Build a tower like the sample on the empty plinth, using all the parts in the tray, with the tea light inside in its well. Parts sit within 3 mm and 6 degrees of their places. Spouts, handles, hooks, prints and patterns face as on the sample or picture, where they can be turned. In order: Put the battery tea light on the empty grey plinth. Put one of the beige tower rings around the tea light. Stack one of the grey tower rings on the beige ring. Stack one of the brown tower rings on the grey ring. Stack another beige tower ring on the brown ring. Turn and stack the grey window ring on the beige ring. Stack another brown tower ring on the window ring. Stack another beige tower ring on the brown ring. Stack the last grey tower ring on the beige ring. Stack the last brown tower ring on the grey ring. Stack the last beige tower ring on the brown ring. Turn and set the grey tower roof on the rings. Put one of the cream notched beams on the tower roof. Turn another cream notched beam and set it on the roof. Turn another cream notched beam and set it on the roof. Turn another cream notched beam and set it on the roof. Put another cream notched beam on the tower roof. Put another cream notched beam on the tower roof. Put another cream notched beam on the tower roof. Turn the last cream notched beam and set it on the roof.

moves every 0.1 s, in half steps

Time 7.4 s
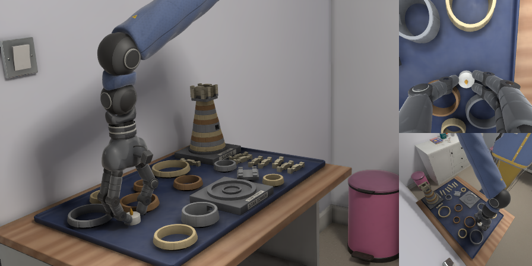C515 R454618524500600500427500432028t500474677i515524678m485525678e534478575

R513480503
R525472508
R536468514
R550462521
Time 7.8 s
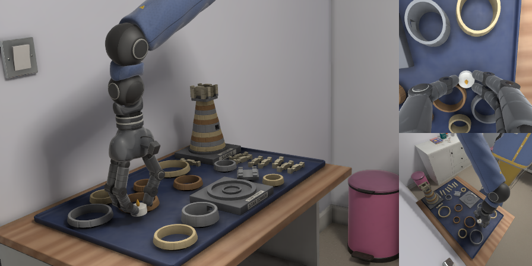C515 R459613526500600500427500432028t500474677i515524678m485525678e537472580

R564464525e543468549
R575472529e548472554
R582478533t500508498i500493498m500495498e553478557
R587486534m500494498e555486556
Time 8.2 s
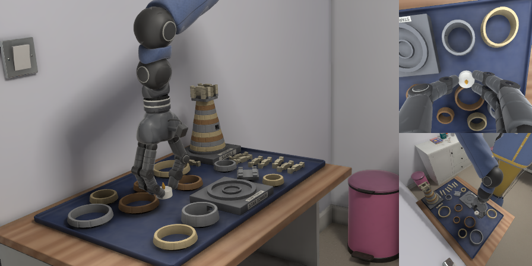C515 R472607532499600500427500432028t500474677i515524678m485525678e548465592

R587490536t500509497e559488557
R587492536e561488555
R587496534t500507498m500495499
R584502533t500508498m500494499
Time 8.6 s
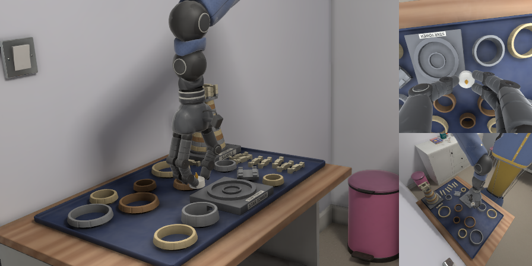C515 R494606542500600500427500432027t500475676i515523678m485525678e562462605

R578506530t500506498i500494498m500496499
R564508525e545500534
R550508521
R536508512
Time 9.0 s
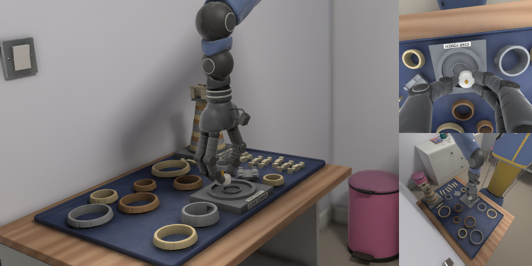C515 R507607548500600500427500432028t500474677i515523678m485525678e573462614

R524508506
R511504503
hold
hold
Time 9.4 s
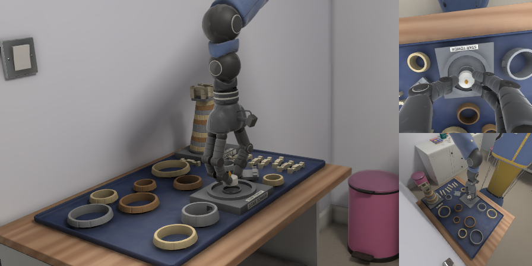C515 R512609550500600500427500432028t500474677i515523678m485525678e575463615

hold
hold
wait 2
R502506493
R504512491500500502500
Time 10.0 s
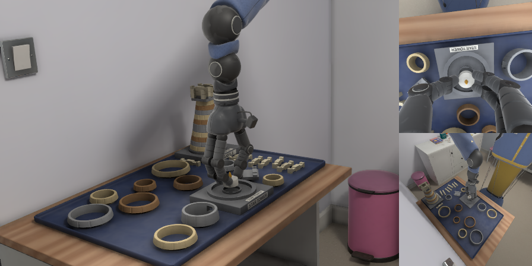C515 R512610550500600500427500432028t500474677i515523678m485525678e575464615

R502514493
R501510496
R501508498
R501508498
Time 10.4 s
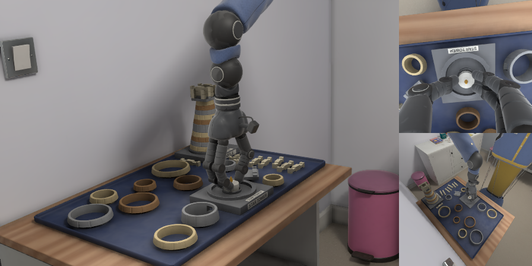C515 R512613549500600500427499432027t500474677i515523678m485524678e574466615

hold
Rt500508498m500496499
Ri500494498m500495498
Rt500509497i500493498
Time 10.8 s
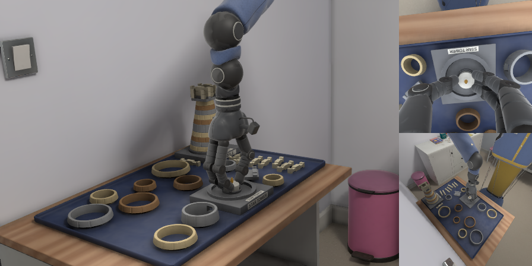C515 R513613549499600500427499432027t500474677i515523677m485524677e574467615

Rm500495499
R500492498
R500482498
R500478498t500507498i500494499m500495499
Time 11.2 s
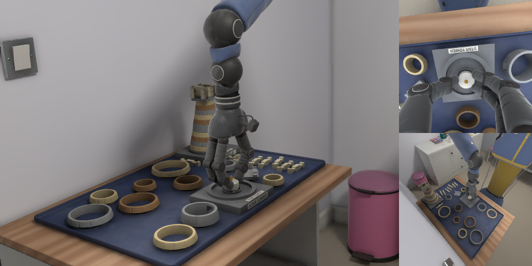C515 R512612549499600500427500432027t500474676i515523678m485524678e574466615

R500478498t500506499i500495499m500496499e504484499
R501484498
hold
hold
hold
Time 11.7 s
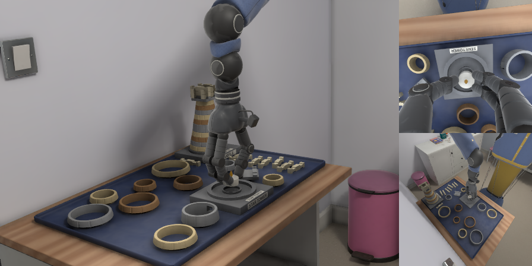C515 R512609549499600500427499432027t500474677i515523678m485524678e575463615

hold
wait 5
R499506496499500494500
R499514496498500490500
R497514497498500492500
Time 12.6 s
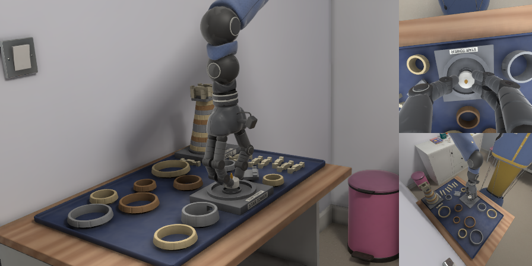C515 R512610549502600499427501432027t500474677i515523678m485524678e573464614

R500510498
R501510498
R501508498
hold
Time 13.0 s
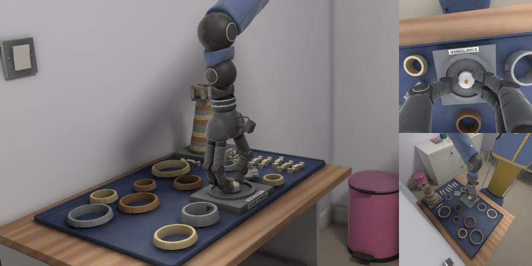C515 R512613549505600498427502432027t500474677i515523678m485524678e572467614

hold
Rt500505498i500496499m500497499
Rt500502500i500499500m500499500
Rt500499500i500501500m500501500
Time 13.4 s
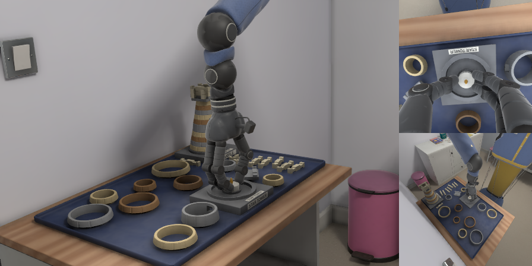C515 R512613549505600498427502432028t500473677i515523678m485525678e572467614

Rt500498500i500502500m500502500
Rt500497500i500504500m500504500
Rt500496500i500504500m500505500
Rt500496500i500505500m500505500
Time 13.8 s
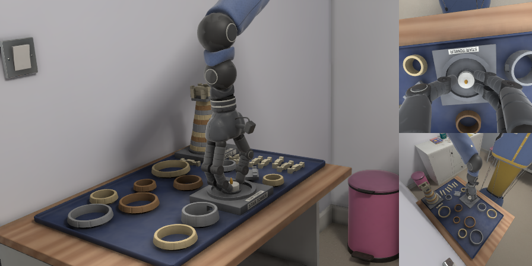C515 R512613549505600498427502432037t500470677i515527678m485529678e572467614

R500496498m500502500
R500494498t500499499
R498486500
R497478503t500497500i500504500m500503500
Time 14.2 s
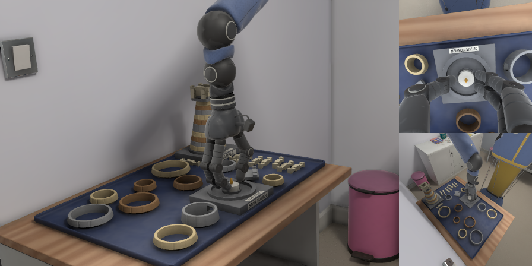C515 R512612550505600498427502432040t500468676i515530678m485531678e572466614

R489472515500496500500t500488500i500512500m500512500
R478470528500492500500t500480500i500520500m500520500e506478499
R467468543500488500500t500475500i500525500m500525500e508474500
R458470554500482502500t500474500i500527500m500526500e506478499
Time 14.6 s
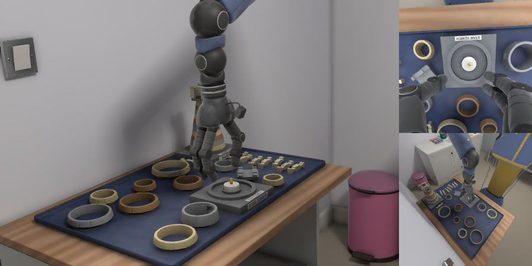C515 R506605558504600499432502426087t500444677i515554679m485554678e574461614

R449482568500476502500t500481500i500520500m500520500e501486498
R441492578500470502500e494492493
R438498581501466504500e490500492
R438502581503464503500e492520500
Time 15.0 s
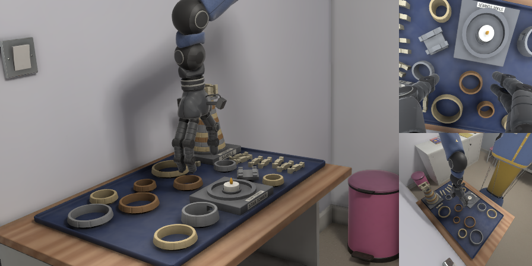C515 R494604573503600499449501414116t500430677i515569679m485569678e574458613

R439502579501464504500e493534504
R440506581501466504500e493544506
R441508578501468504500e488548503
R445512571501472504500
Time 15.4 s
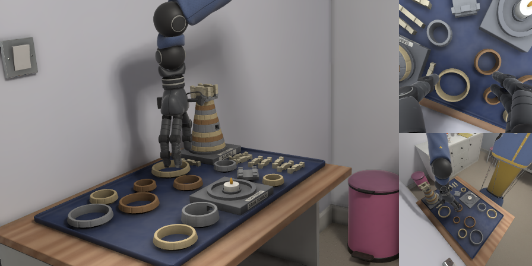C515 R478607593501600499476499403117t500430677i515569679m485569678e572466614

R455512559503478503500
R464510546503482503500e479530491
R475508531e489536499
R486508520502496501500e494536501
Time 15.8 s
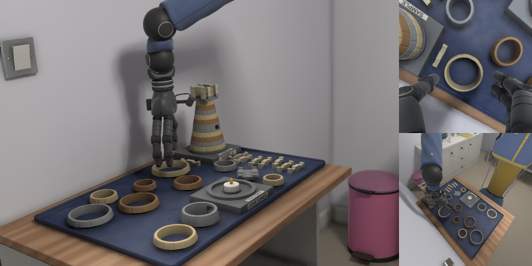C515 R471609602500600499487500401117t500430677i515569679m485569678e568471612

R494502508e496524501
Re495508497
hold
R501498496500500500500
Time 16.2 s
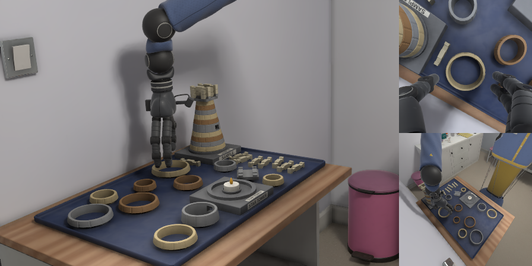C515 R470610603500600500488500401117t500430677i515569679m485569678e568473612

hold
hold
hold
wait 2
R504506499
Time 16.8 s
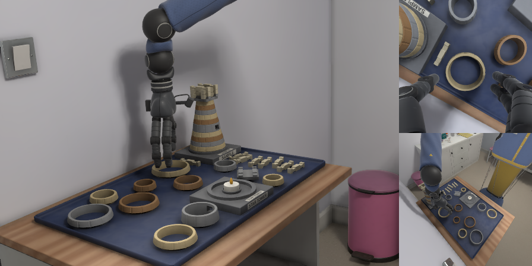C515 R470610603500600500488500401117t500430677i515569679m485569678e568473612

R506516499
R506526499
R504530499
R503524497
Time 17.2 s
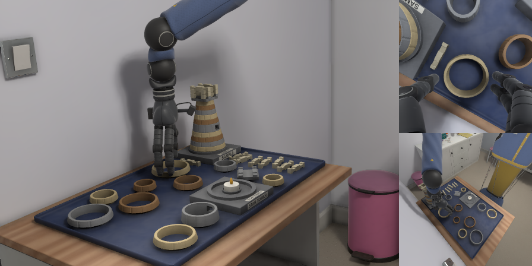C515 R471617604500600500488500401117t500430677i515569679m485569678e568477612

R501514498t500505500i500497500m500497500
R501508498t500511500i500489500m500489500
Rt500507500i500496500m500496500
Rt500501500i500501500
Rt500503500i500499500m500499500
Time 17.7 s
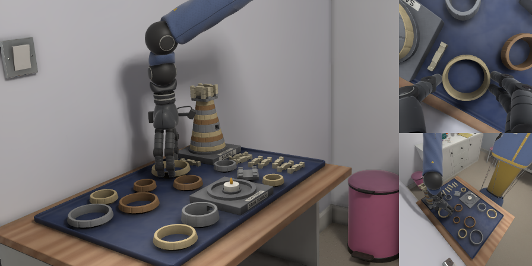C515 R471619604500600500488500401105t500437677i515564679m485564678e567479612

Rt500507500i500495500m500495500
Rt500508500i500494500m500494500
Rt500508500i500493500m500493500
Rt500508500m500493500
R501496496i500493500m500493500
R504486491t500509500i500493500m500492500
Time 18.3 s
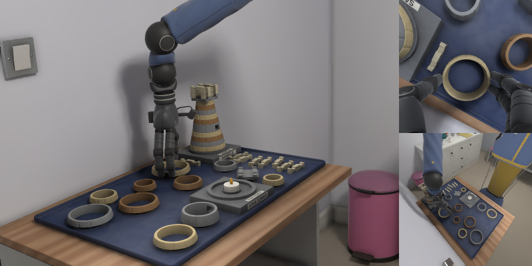C515 R471619604500600500488500401101t500439677i515562678m485562678e567479612

R511476485
R519466475
R527460460
R536454446500502500500e521472511
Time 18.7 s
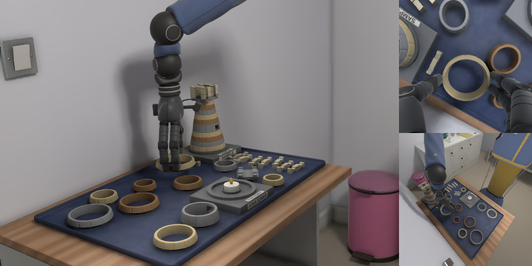C515 R476611597499600500487500401101t500439677i515562678m485561678e571474615

R546454435500504500500e523466511
R552460425500504498500
R557466420500504498500
R559472415500504498500
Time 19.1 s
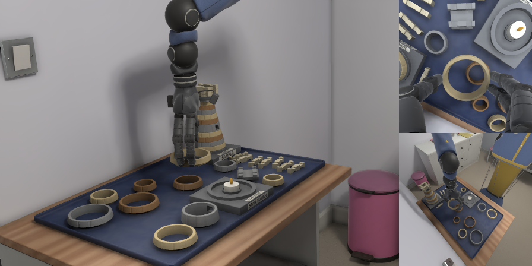C515 R487604583499600501485501401101t500439677i515562678m485561678e577467618

R559476415498504499500e519490510
R559482413498504499500e512492505
R559490413500504498500e505498503
R557504420500504498500e498510500
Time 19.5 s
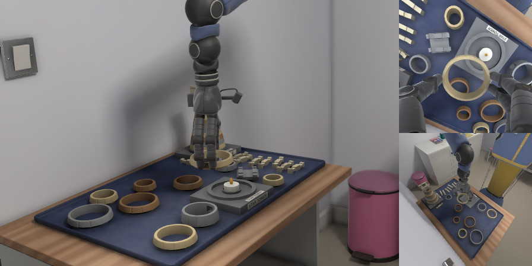C515 R501600565499600501481501402101t500439677i515562678m485561678e580464619

R550516428e494518499
R541524440498502499500e494524501
R532526453e492526500
R520524466
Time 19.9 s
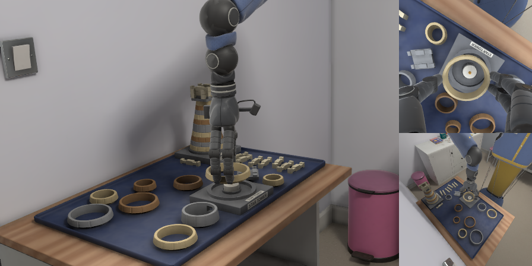C515 R511606551500600500480500402101t500439677i515562678m485561678e579468619

R513520478
R508510490
R503500495
hold
hold
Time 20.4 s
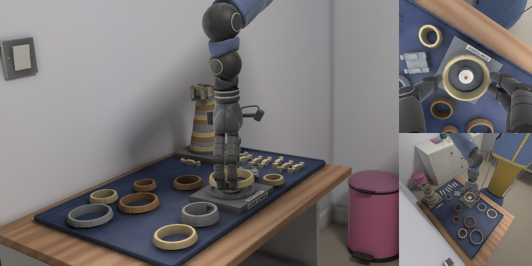C515 R512608549500600500480500402101t500439677i515562678m485561678e578471619

hold
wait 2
R500506498502506500500
R500516498502508500500
R500516498500506500500
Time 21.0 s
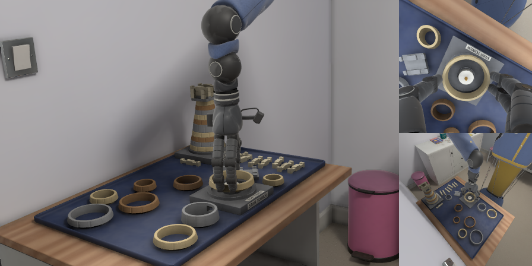C515 R512610549500600500476500403101t500439677i515562678m485561678e577472618

R500510498
R501508498
R501508498
hold
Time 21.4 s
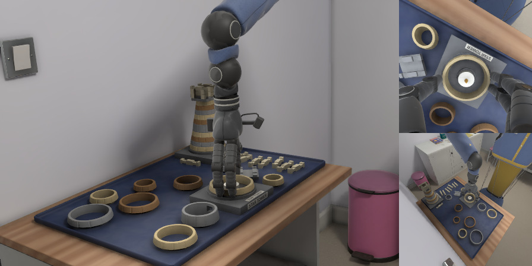C515 R512613549500600500475500403101t500439677i515562678m485561678e577475618

hold
Rt500507500i500495500m500495500
Rt500502500i500498500m500498500
Rt500499500i500501500m500501500
Rt500498500i500502500m500502500
Rt500497500i500503500m500503500
Rt500496500i500504500m500504500
Rt500495500m500504500
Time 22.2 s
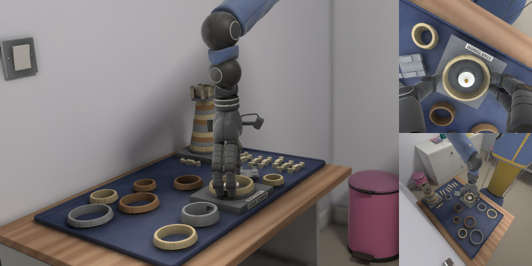C515 R512613549500600500475500403106t500436677i515564678m485564678e576475618

R500496498
Rm500501500
R497490497
R490482494
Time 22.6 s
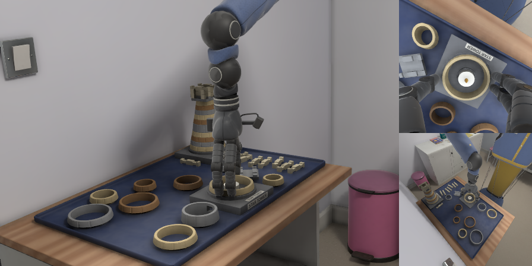C515 R512612549500600500475500403113t500432677i515567678m485567678e576474618

R477476491500498500500
R462474489500496500500t500501500i500499500m500499500e477484483
R445474487500494500500e467482475
R430474484500492500500e457486467
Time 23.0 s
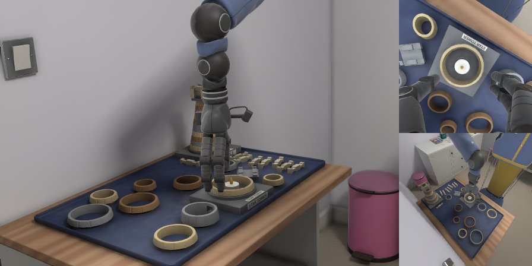C515 R505608548500600500477500403112t500432677i515566678m485567678e572470614

R419480481500488500500
R410490479500486502500
R406498478502484501500
R406498478502482501500
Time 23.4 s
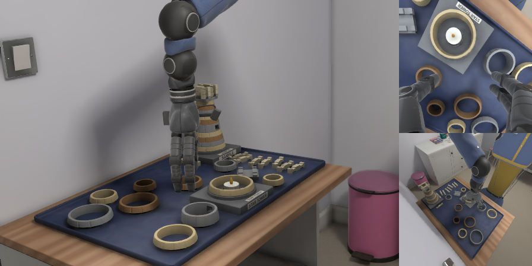C515 R484605543500600500488500401112t500432677i515566678m485566678e559470604

R405500476500482502500e436504440
R406500478500482502500
R406500478500480502500
R406500478500480502500
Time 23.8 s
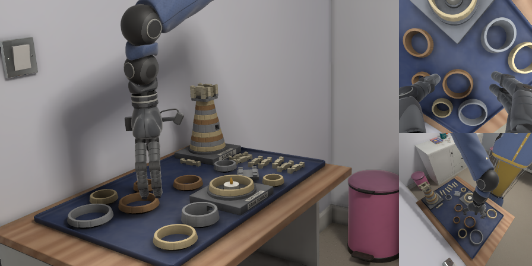C515 R463606538500600500503500400112t500432677i515566678m485566678e545471590

R406500478500482502500
R406502478500484502500e442514424
R412506478500486502500
R419506481502488501500
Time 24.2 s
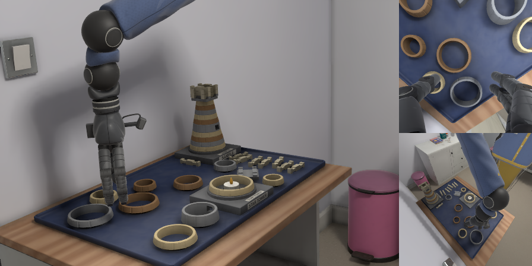C515 R442607533501600499516499401112t500432677i515566678m485566678e533473573

R432508484500490502500
R447508486500492502500
R465508492
R478508495
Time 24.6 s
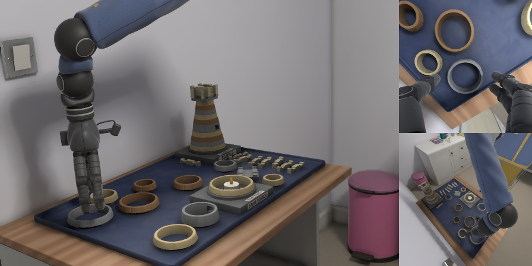C515 R430609531501600500522499402112t500432677i515566678m485566678e526478560

R491504496
hold
hold
R502496500500498502500
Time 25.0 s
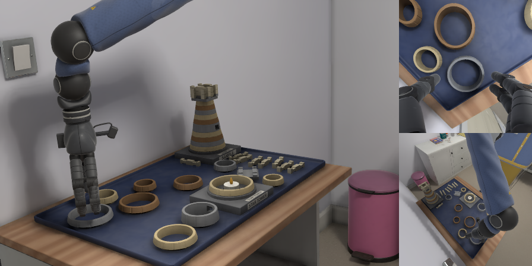C515 R428610530500600500522500402112t500432677i515566678m485566678e525479559

hold
hold
hold
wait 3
R500508498
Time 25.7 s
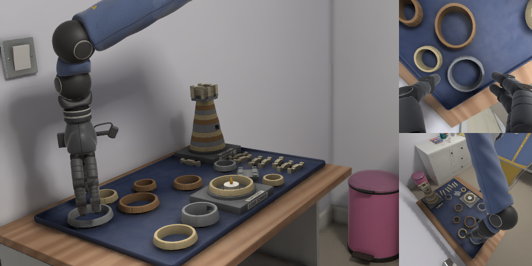C515 R428610530500600500523500403112t500432677i515566678m485566678e525479560

R499518496
R499528496
R500530498
R501526498
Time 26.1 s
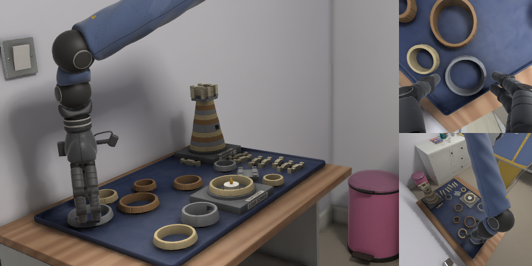C515 R428615530500600500523500403112t500432677i515566678m485566678e524483558

R501516498t500504500i500496500m500495500
R501508498t500511500i500489500m500489500
Rt500503500i500498500m500497500
Ri500498500m500497500
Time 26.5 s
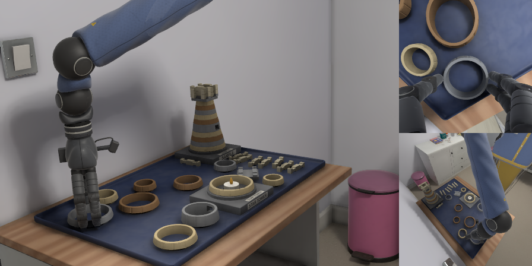C515 R427618530500600500523500403100t500438677i515561678m485560678e524485558

Rt500496500i500499500m500498500
Rt500501500i500495500m500495500
Rt500508500i500491500m500492500
Rt500510500i500490500m500491500
Rt500510500m500491500
Rt500510500i500492500
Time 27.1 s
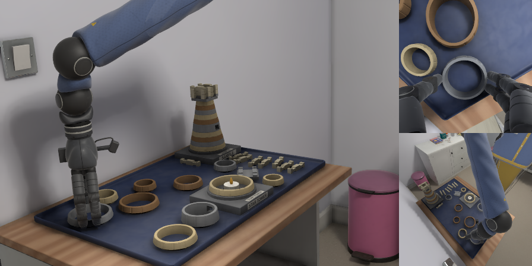C515 R427618530500600500523500403095t500438677i515556678m485555678e524485558

R506486499i500492500
R513474501m500492500
R524464504500502500500e511470518
R537456507e518464531
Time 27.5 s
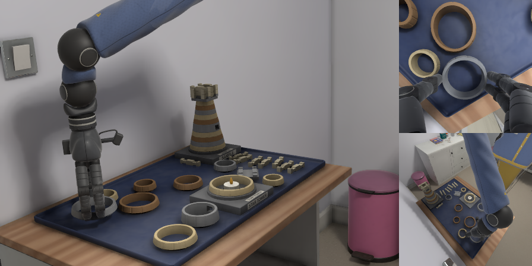C515 R430614531499600500522500403095t500438677i515556678m485555678e526480561

R554452509
R567452512
R582462515500500498500
R591468517
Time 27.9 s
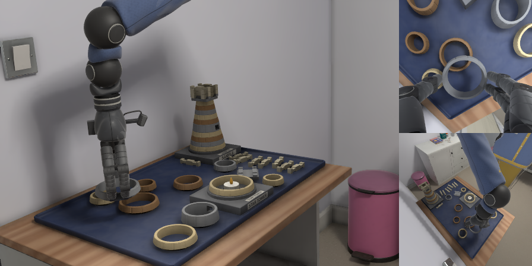C515 R447604535499600500522501402095t500438677i515556678m485555678e535471576

R595478516500502498500e554474567
R597482517e555474563
R599484517
R599484517
